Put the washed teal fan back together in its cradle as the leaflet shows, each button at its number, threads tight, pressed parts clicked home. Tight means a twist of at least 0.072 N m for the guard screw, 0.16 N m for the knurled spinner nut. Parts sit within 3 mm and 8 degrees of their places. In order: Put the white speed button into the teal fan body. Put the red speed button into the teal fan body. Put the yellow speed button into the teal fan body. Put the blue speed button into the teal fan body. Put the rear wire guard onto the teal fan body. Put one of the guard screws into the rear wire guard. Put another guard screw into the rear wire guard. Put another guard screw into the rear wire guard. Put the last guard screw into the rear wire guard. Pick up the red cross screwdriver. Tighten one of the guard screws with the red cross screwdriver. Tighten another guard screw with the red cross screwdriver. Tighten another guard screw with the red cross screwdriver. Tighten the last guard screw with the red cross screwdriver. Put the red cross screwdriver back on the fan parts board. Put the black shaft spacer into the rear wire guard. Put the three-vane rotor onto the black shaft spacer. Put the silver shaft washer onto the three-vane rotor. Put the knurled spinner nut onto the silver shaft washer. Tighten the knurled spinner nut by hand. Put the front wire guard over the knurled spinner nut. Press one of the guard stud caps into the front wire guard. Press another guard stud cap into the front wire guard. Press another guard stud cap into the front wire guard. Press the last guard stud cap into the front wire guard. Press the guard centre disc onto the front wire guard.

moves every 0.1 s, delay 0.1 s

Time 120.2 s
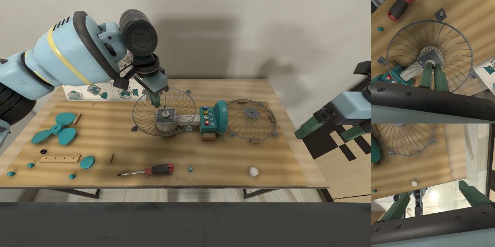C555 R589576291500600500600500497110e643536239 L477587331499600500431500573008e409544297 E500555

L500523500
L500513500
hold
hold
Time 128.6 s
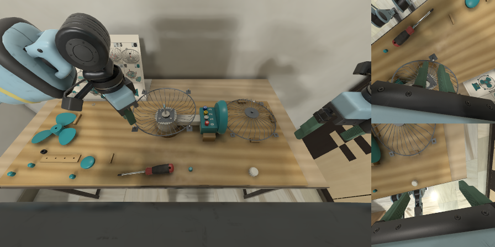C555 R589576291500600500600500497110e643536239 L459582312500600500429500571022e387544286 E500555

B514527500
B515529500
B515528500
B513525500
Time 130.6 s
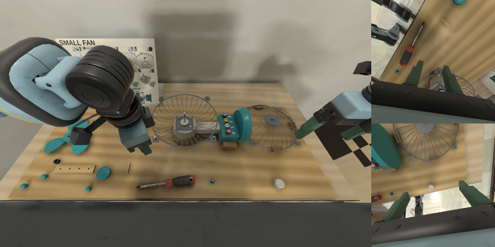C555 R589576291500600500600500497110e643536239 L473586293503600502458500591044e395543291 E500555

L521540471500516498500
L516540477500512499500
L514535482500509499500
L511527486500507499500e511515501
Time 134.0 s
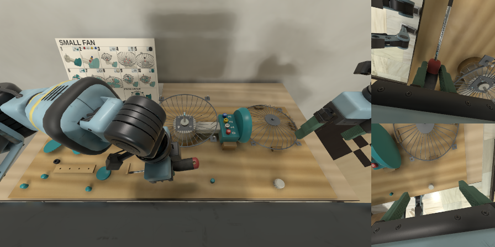C555 R589576291500600500600500497110e643536239 L491594281516599502491500600027e408552296 E500555

L506462520501502490500
R498499500499501500500 L507463522501502489500
R488492503495509500500 L508465524501502488500e490491496
R476483507491518501460 L509466526501502486500e490493495
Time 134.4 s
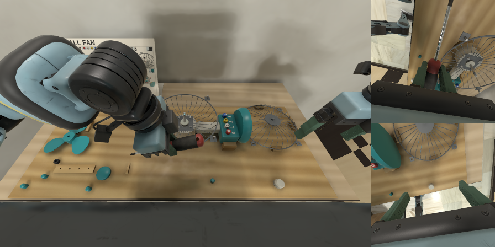C555 R589576291500600500600500496110e643536239 L494578289531595502494500600027e403547295 E500555

R465475511487527503460 L509467528500502485500
R457470512484533506460 L509471530500502484500
R452467513483535508467 L510480532501503483500
R451466514484535510500e478486531 L510488532501503483500
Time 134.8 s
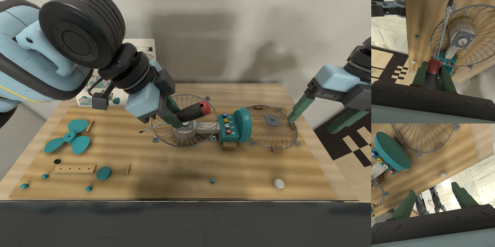C555 R578568295495599486594500466080e636532257 L497565299548588501497501600027e399546293 E500555

R450466515486536512500e482486522 L509497528501502485500
R450465517487537514500e486490516 L507502521500501489500
R449465518489536516500e489491511 L504502512500500494500
R449465519491536517500
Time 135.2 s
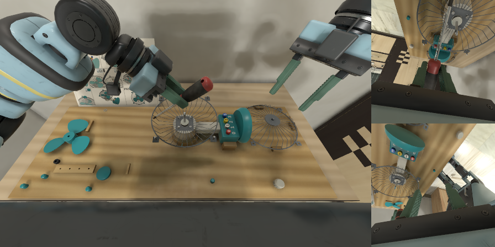C555 R554552302464590474559500419054e628526268 L502562313567574499501500600027e398553291 E500555

R451469519494535517500
R452473519497532516500
R457490514499523512500
R463505509500514508500
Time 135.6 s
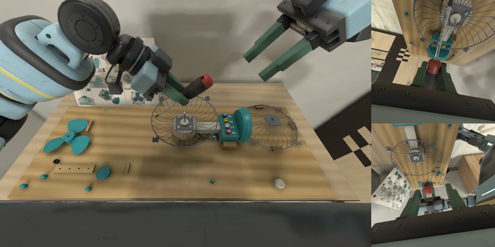C555 R532538311435576492512500401054e624523271 L502561314569573499501500600027e398554291 E500555

R473514505500507504500
R482515502
R492510500e497500503
Re501499499
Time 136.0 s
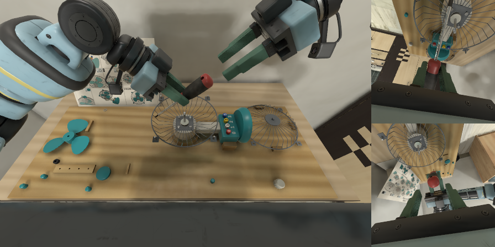C555 R520541314429571501498499400054e621524274 L502561314569573499501500600027e398554291 E500555

hold
hold
R493507500501498501500
R487514499502497501500
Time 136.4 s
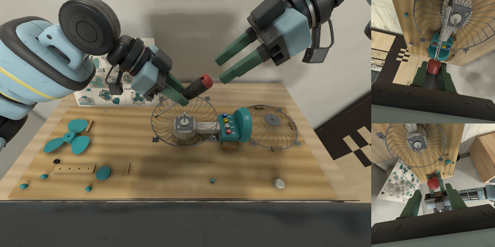C555 R519543314429571501499500400054e621524274 L502561314569573499501500600027e398554291 E500555

R482519499
R480520500
R479521499
R481520499
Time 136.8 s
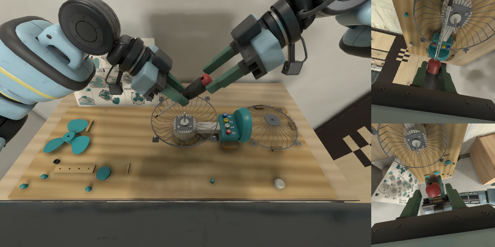C555 R512550313429570500501501400054e618526278 L502561314569573499501500600027e398554291 E500555

R483516500
R487512501e492499506
R493507500e496499503
Re499501501
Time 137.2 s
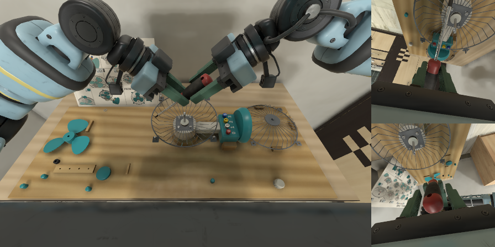C555 R505557313429570500501501400054e614528282 L502561314569573499501500600027e398554291 E500555

hold
R500500500
R500500500500500500460
R500500500500500500460
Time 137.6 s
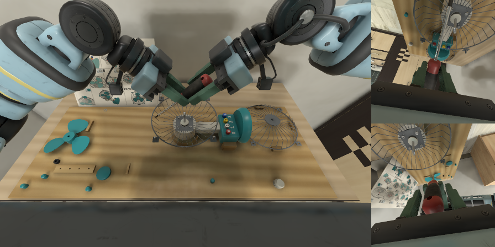C555 R505558313429570500501502400054e613528282 L502562314569573499501500600027e398554291 E500555

R500500500500500500460
R500500500500500500460
hold
hold
L500500500500500500519
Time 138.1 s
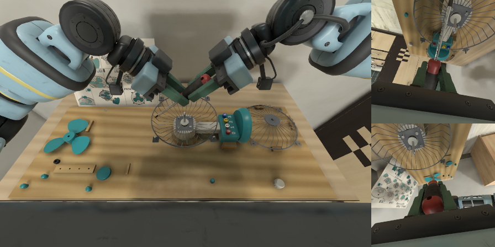C555 R505558313429570500501501400033e613528282 L502562314569573499501500600027e398554291 E500555

hold
hold
hold
hold
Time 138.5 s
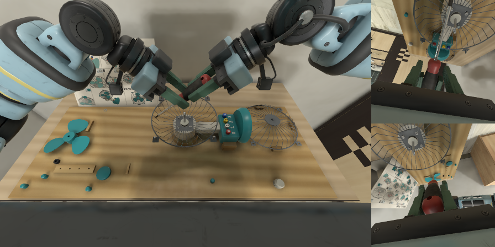C555 R505558313429570500501501400033e613528282 L502562314569573499501500600046e398554291 E500555

hold
L490490499
L479479499500501500500
L466473498500501501500
R500499500500498500500 L458476496500500504500
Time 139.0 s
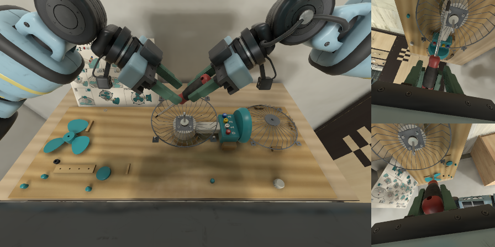C555 R505558313429570500501502400033e613528282 L496556314569573499502500600046e395552290 E500555

R500495499501490497500 L451492491500500509500e471484481
R500489498501481493500 L446510487500500514500
R500487498502472490500 L443519485500500516500
R501488498504467489500 L443521484500500516500
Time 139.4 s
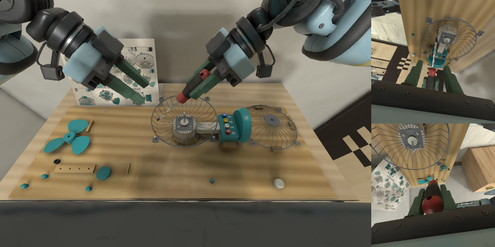C555 R505556313433574491516502401033e609528285 L477554311559581500501500600046e383547282 E500555

R502492499505464489500e460489518 L443521484499500517500
R502495499507464490500e460486515 L443520484499501517500
R502497500508464491500 L443519484500501517500
R503497502509464492500 L443519485500500517500
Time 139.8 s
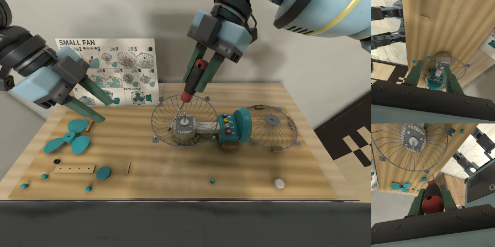C555 R506552313461585466568502427033e593524293 L449563303536593499501500600046e371545270 E500555

R503498503510464493500 L445519485500500516500
R502497504512465494500e471487503 L448517485500500515500
R502497504513465495500e476476498 L453515487500500514500
R501496505512464497500e482470493 L460513489500500512500
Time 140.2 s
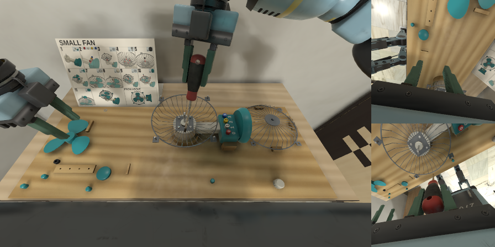C555 R507551314486592465594502466033e579519296 L428570298516599500501500600046e362544255 E500555

R501496506512464499500e487472492 L468510491500500509500
R500497507512464501500e493478492 L476507493499500507500
R499496507512464503500 L487504496
R498496507512464504500 L496501499500500502500
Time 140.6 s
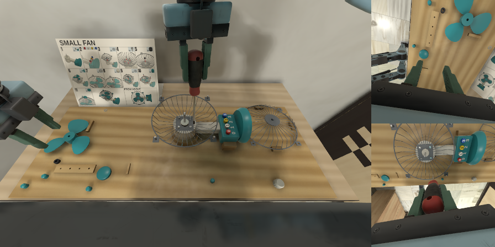C555 R507549317504598482597501525033e573508293 L413575294501600499502501600046e358543245 E500555

R497502506511465505500 L500500501
R497510505510467506500
R498523504506478505500
R499532502503490503500e510515504
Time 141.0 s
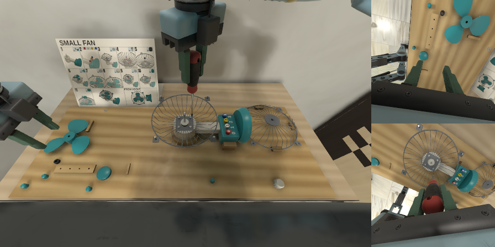C555 R506550319502600498576500565033e575509293 L413575294500600500502500600046e358543245 E500555

R500532501501497501500e507512503
R500523500500499500500
R500513500
R500504500
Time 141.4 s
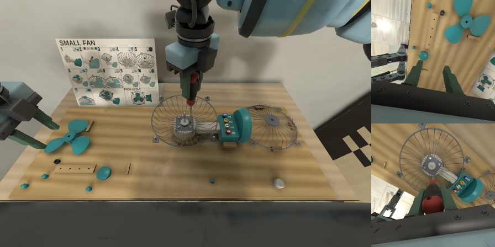C555 R506563320500600500569500572033e578515295 L413575294500600500502500600046e358543245 E500555

hold
hold
R501505499
R502510498
R502510499
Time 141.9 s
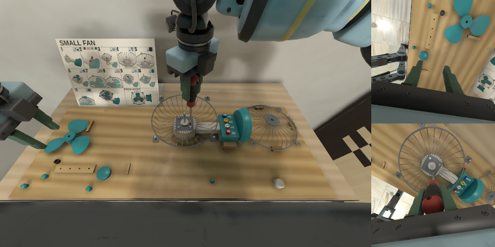C555 R506565319500600500569500572033e579516295 L413575294500600500502500600046e358543245 E500555

R501506500501500501500
R500505500
R500505500500500500500
hold
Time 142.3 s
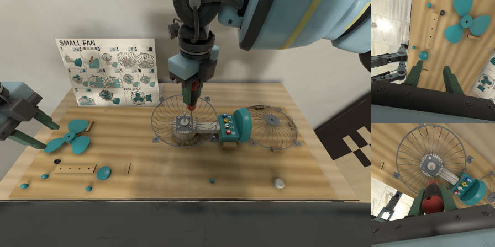C555 R506568319499600501569500572033e580517295 L413575294500600500502500600046e358543245 E500555

hold
R500504500500524500500
R501504500499548500500
R501504501499558500500e499490497
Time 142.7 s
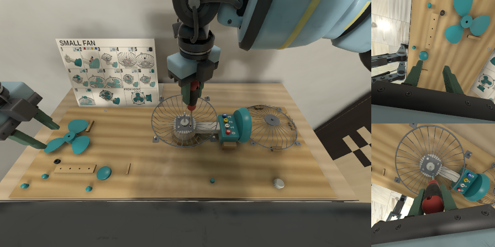C555 R506568319500600501578500563033e580517295 L413575294500600500502500600046e358543245 E500555

R501505501499559500500
R501505500500560500500
R501505500500560500500
R501505500499559500500e498490497
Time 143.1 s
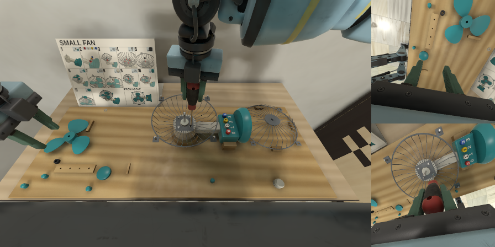C555 R507568319500600501598500481033e579513294 L413575294500600500502500600046e358543245 E500555

R501505500499560500500e499489496
R501505499500560500500e498489496
R500505499500559500500e497490496
R500505500500559500500e496489496
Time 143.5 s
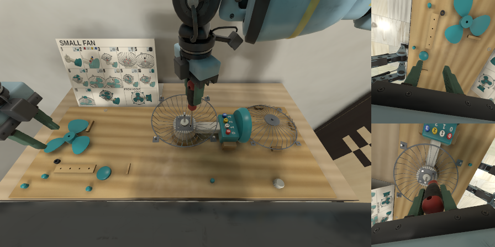C555 R507568319501600500549500413033e579508292 L413575294500600500502500600046e358543245 E500555

R500505500499559500500e497490496
R500505500500559500500e497488495
R500505499500560500500e496487494
R500505499500560500500e495487494
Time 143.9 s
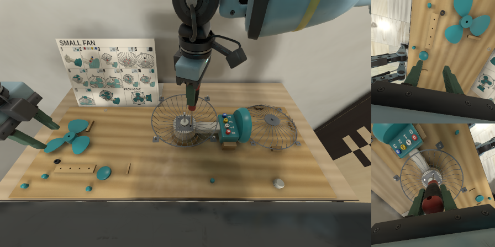C555 R507568319500600499455499411033e577503290 L413575294500600500502500600046e358543245 E500555

R499505499500559500500e494487494
R499505500500559500500e493486493
R499505500499559500500e491485492
R499505500499560500500
